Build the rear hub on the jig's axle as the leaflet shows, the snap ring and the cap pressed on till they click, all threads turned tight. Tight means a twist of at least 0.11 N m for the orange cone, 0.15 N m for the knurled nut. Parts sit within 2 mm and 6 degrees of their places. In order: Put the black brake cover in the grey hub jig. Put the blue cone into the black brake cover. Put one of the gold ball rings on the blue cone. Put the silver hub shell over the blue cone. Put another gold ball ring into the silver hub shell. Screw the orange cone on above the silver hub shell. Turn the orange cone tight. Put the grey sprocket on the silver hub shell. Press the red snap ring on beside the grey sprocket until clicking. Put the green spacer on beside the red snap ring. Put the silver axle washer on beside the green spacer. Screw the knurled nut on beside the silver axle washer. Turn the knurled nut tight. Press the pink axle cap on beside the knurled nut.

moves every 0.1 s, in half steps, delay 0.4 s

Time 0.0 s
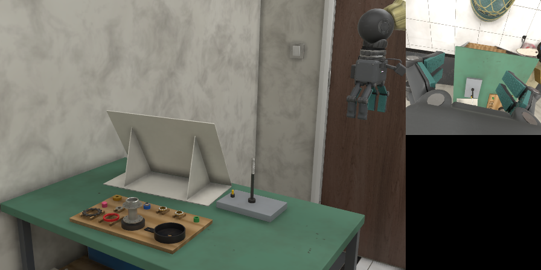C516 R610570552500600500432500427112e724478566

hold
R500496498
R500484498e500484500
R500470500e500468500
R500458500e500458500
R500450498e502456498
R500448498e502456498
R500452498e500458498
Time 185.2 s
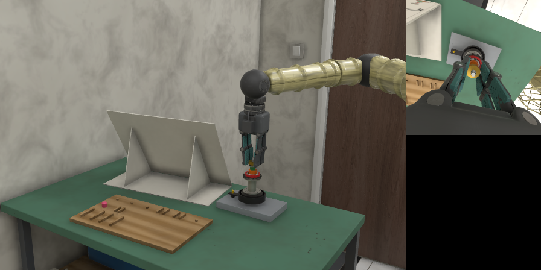C516 R540614587502600502577499436024e643552644

R498500496498606500500
R498500496498606500500
R498500496500602502500
R498500496500600502500
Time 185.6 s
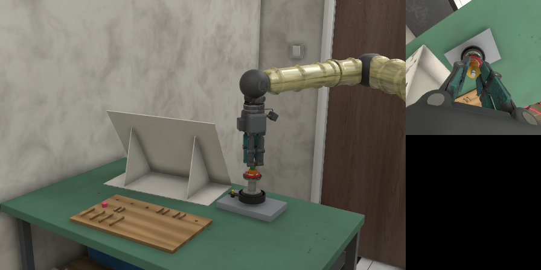C516 R540614587503600500509500400024e644553644

R498500498498602500500
R498500498498602500500
R498500498498602502500
R498500498498590502500
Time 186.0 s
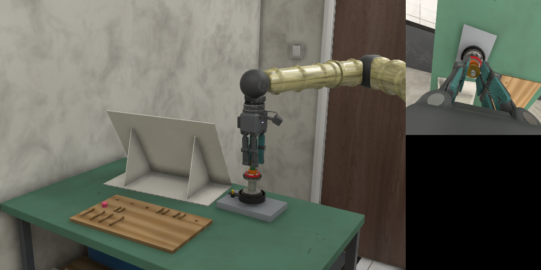C516 R540614587502600498436500423024e645554644

R498500498500572500500
R498500498500546500500
hold
hold
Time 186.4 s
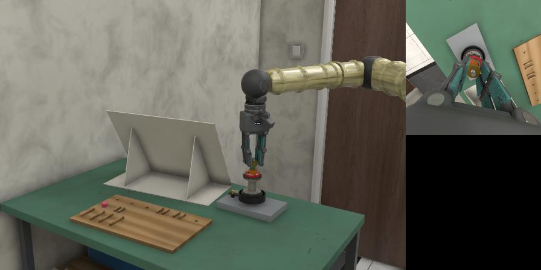C516 R540614587500600498401500488024e646555644

R498500498500500502512
R498500498500486502500
R498500498500466500500
R500498498500438500500
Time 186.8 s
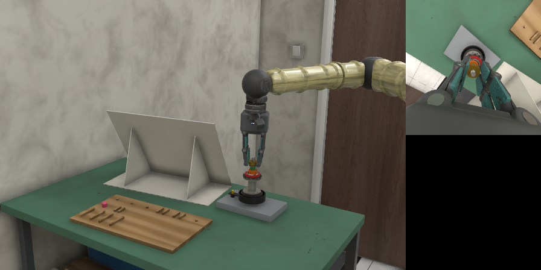C516 R540614587499600498403500523024e646555644

R502498498500414500500
R502500498500404500500
R500500498500400500500
R500500498500400500500
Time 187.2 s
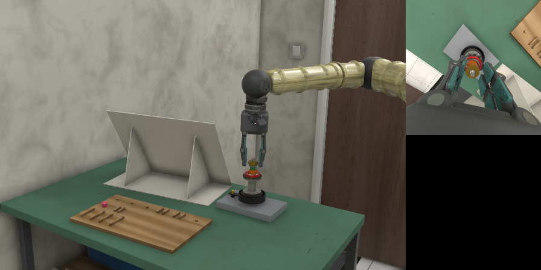C516 R539614587499600498401499515036e646555644

R500498500502400500500
R500498500502400500500
R500498498500398500500
R502500498500396500500
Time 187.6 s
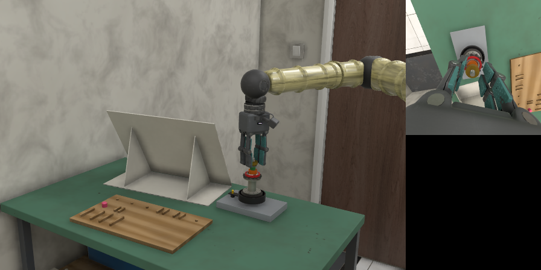C516 R539614587501600497417499444036e645554644

R502500500500396502500
R500498500502396502500
R500498498502394500500
R500500498502396500500
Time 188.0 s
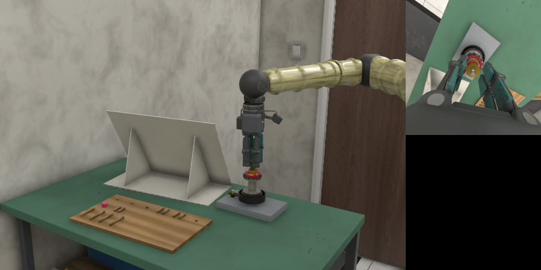C516 R539614587502600499469500405036e644553644

R500500498500396500500
R502498500500396500500
R500498500500400500500
R500500498502402500500
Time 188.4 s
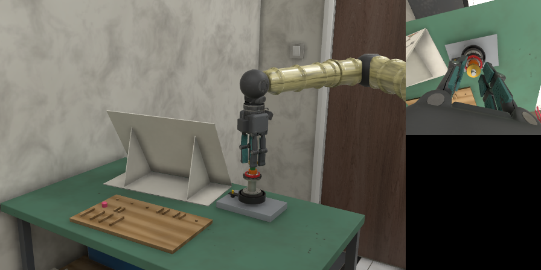C516 R539614587502600501546500411036e643553644

R500500498502400500500
R500498498500400500500
R500498498500400500500
R500500498500400502500
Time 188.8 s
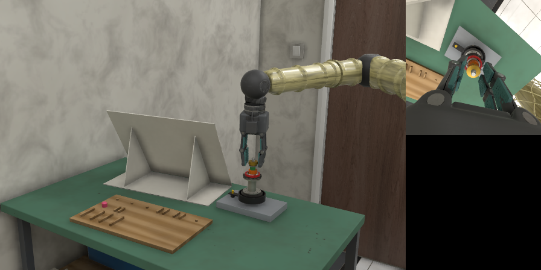C516 R539614587501600502598499479036e644553644

R500500498500402502500
R500498500500408500500
R500498500502424500500
R500500498502454500482
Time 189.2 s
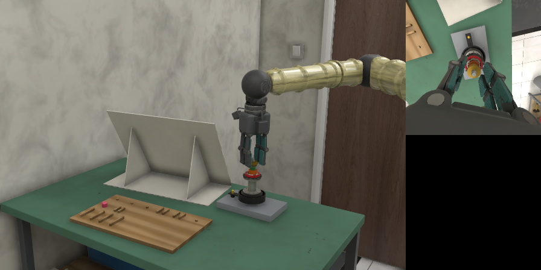C516 R539614587500600502585499552036e644554644

R502500498500496500500
R502498498498534500500
R500498498498570500500
R500498498500592500500
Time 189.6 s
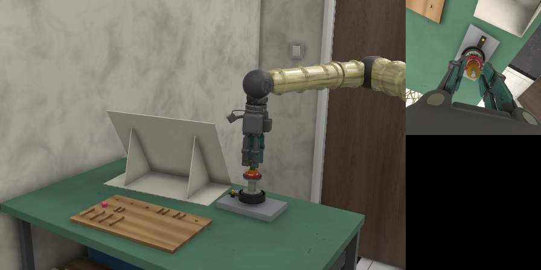C516 R539614587498600501534499594036e646555644

R500498498500600500500
R500498498500600500500
R500498496500600500500
R498498496500600500500
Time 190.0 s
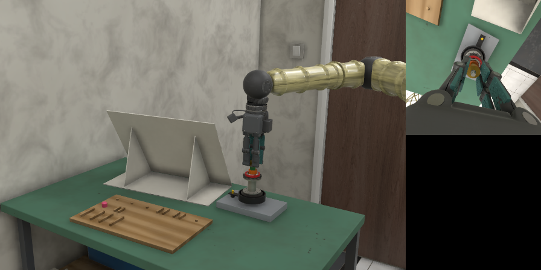C516 R539615587498600501553500585024e646555644

R498498496500600500500
R498498496498600500500
R500498496498602500500
R500498496498604500500
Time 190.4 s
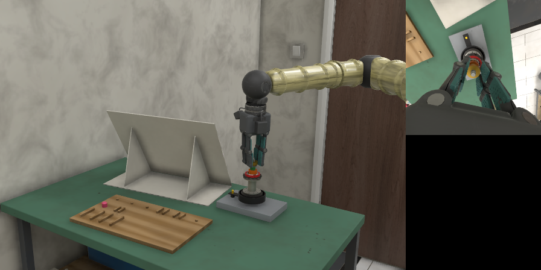C516 R540615587500600503596499526024e645554644

R498498496500606500500
R498498496500606500500
R498498496498604500500
R498498496498604500500
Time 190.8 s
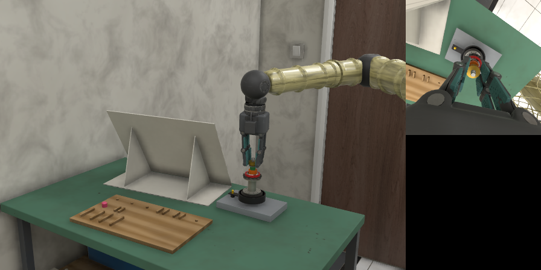C516 R540615587502600502588500452024e644553644

R498498496498606500500
R498498496498606500500
R498498496498602500500
R498498496498600502500
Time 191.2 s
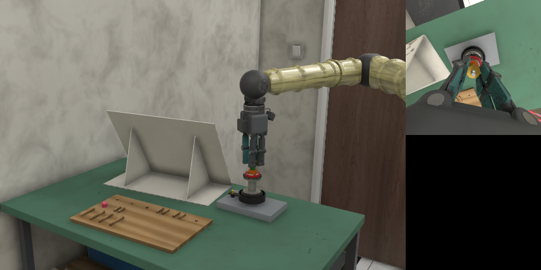C516 R540615587503600501528500404024e644553644

R498498496498600502500
R498498498498600502500
R498498498498600500500
R498498498498600500500
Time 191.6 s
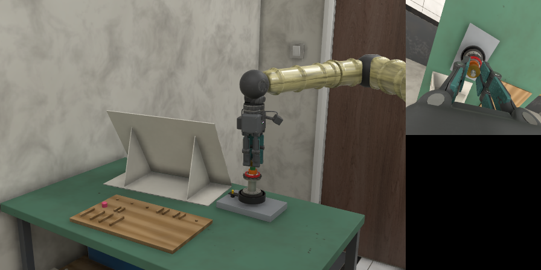C516 R540615587503600499451500413024e644553644

R498498496500588502500
R498498496500570502500
R498498498498546500500
hold
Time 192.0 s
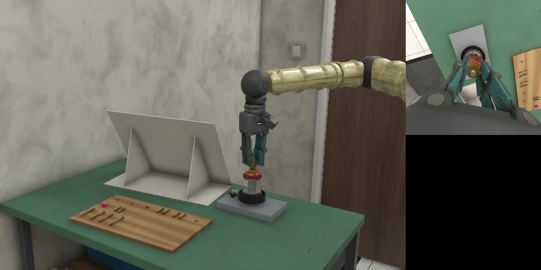C516 R540615587501600498405500470024e646555644

hold
R498498498500498502512
R498498498500484502500
R500498498500466500500
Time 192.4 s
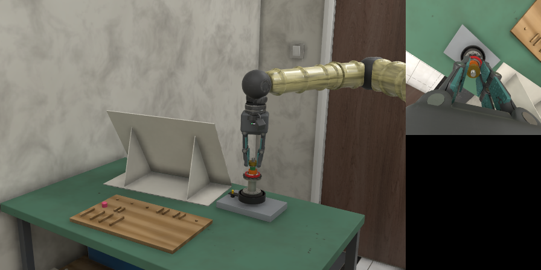C516 R540615587499600498402500522024e646556644

R500500498500438500500
R500500498500414500500
R502500498500402500500
R502500498500400500500
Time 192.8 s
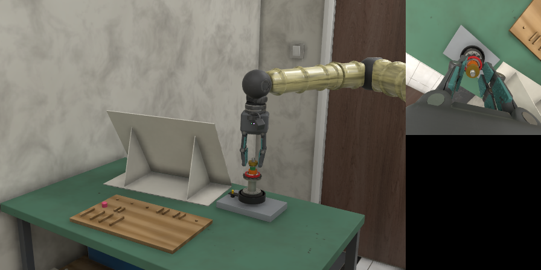C516 R539615587499600498402499519037e646556644

R500498498502400500500
R500498500502398500500
R500500500500396500500
R500500498500396500500
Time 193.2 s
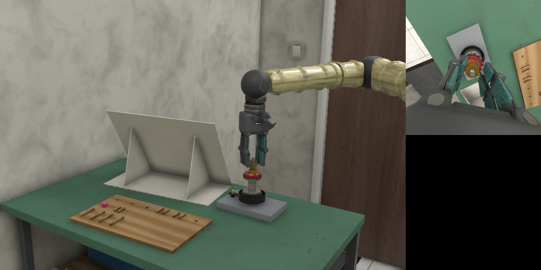C516 R539615587500600497408499461036e646555644

R500498498502396502500
R500498498502396502500
R502498498500396500500
R502498500500396500500
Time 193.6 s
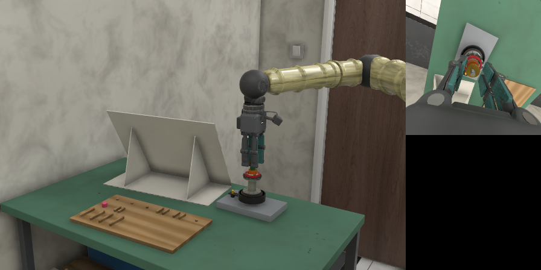C516 R539615587502600498461499408036e644554644

R500500500502396500500
R500500498502396500500
R500498498500398500500
R500498500500400500500
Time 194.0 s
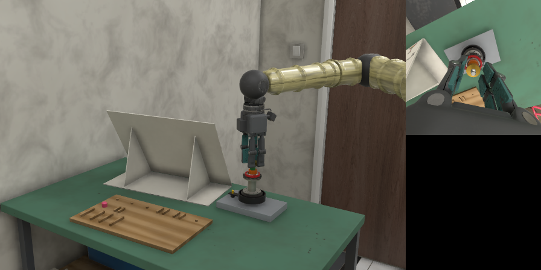C516 R539615587502600500538499408036e644553644

R500500500502400500500
R500500498502400500500
R500498498500400500500
R500498498500402500500
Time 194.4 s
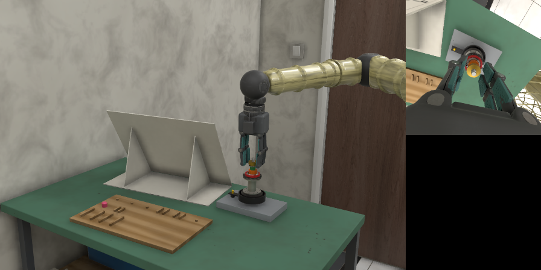C516 R539615587502600502592499462036e644553644

R502500498500402502500
R500500498500400502500
R500498500500400500500
R500498498502402500500
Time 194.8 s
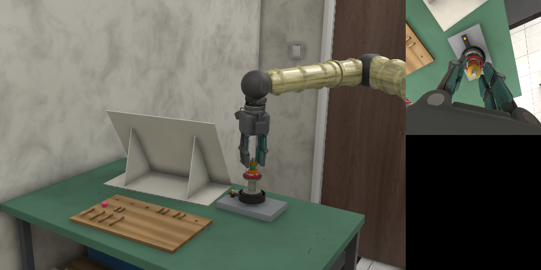C516 R539615587500600503593499536036e644553644

R500500498502408500500
R500500498500424500500
R500498498500454500482
R500498500500496500500
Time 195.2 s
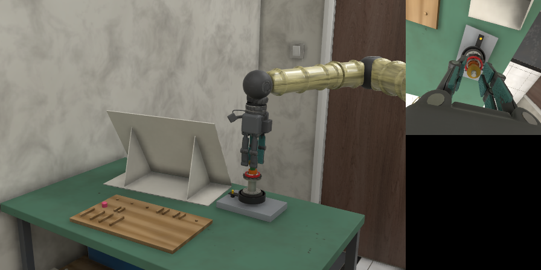C516 R539615587498600501544500590036e646555644

R500498498500534500500
R502500498500570500500
R500500498500592500500
R500500498498600500500
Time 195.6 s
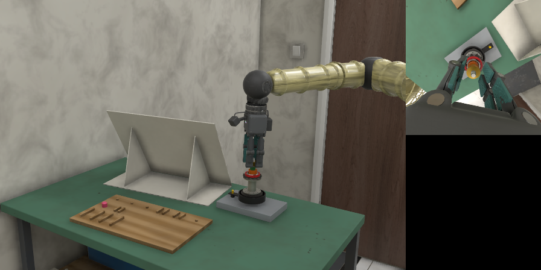C516 R539615587498600500490499600036e646555644

R500500498498600500500
R500500498500600500500
R500500498500600500500
R500500498500600500500
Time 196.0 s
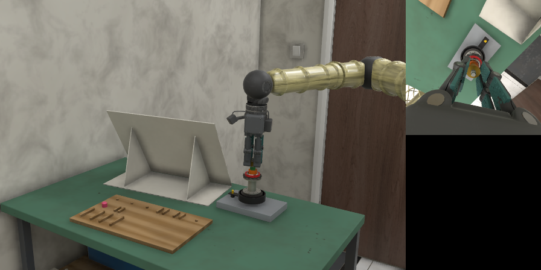C516 R539615587498600502535499594024e646555644

R500500498500600500500
R500500496500600500500
R500500496498600500500
R500500496498600500500
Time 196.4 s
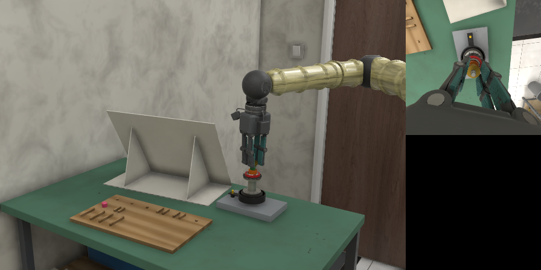C516 R539615587500600503590499544024e645554644

R500500496500602500500
R500500496500604500500
R498500496500606500500
R498500496498606500500
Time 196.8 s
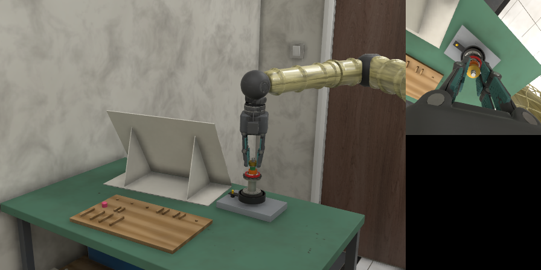C516 R540615587502600502595499470024e644553644

R498500496498604500500
R498500496498604500500
R498500496498604500500
R498500496498604500500
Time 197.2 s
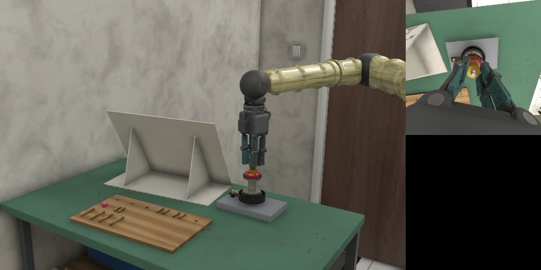C516 R540615587503600501546500411024e643552644

R498500496498602502500
R498500496498600502500
R498500496498600500500
R498498496498588500500
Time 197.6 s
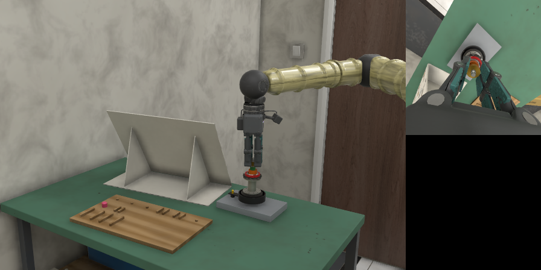C516 R540615587503600499479500402024e644553644

R498498498498572500500
R498498498498546502500
R498498496500520502500
hold
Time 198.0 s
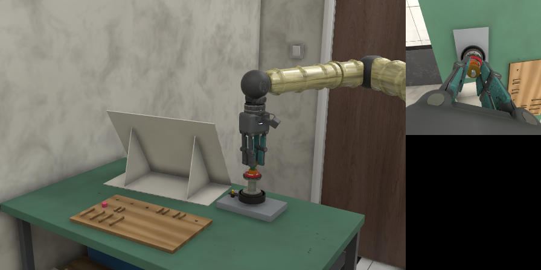C516 R540615587501600498412500452024e645555644

hold
R500498498500500500500
hold
hold
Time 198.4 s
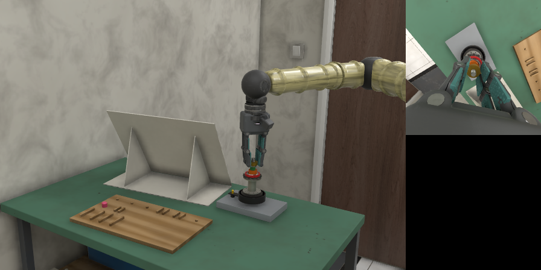C516 R540615587500600498401500485024e646555644

hold
hold
hold
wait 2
R500498498500500500512
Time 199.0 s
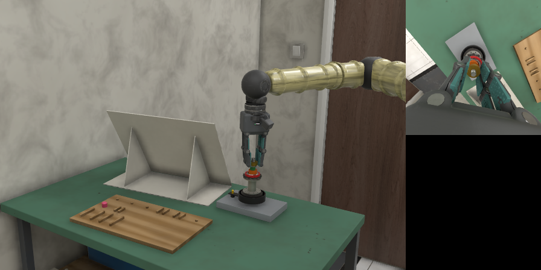C516 R540615587500600498401500485024e646555644

hold
hold
hold
hold
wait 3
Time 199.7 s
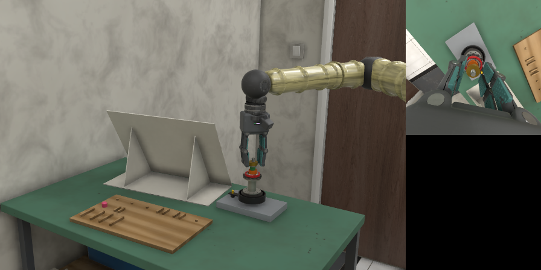C516 R539615587500600498401500485036e646555644

R500500498
R500500498498502500500
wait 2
R500486496
R497472494
R489458487
R473454475502504500500
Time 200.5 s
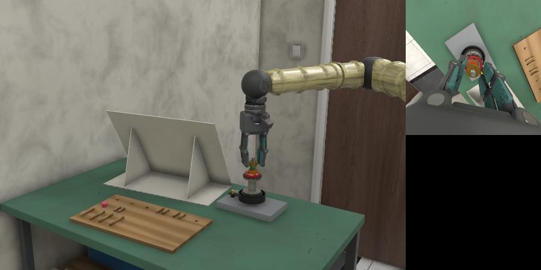C516 R539615587500600497401500486036e646556644

R451470453502508500500
R430494433500512500500
R421510424500512500500
R419518422500512500489
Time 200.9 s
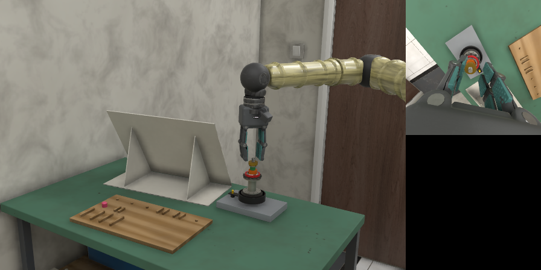C516 R538608585500600497401499486036e644553644

R413524427500514500500e370422452
R406528432500516500500e371440446
R398530453498516500500e385458446
R391530482498516502500e404474450
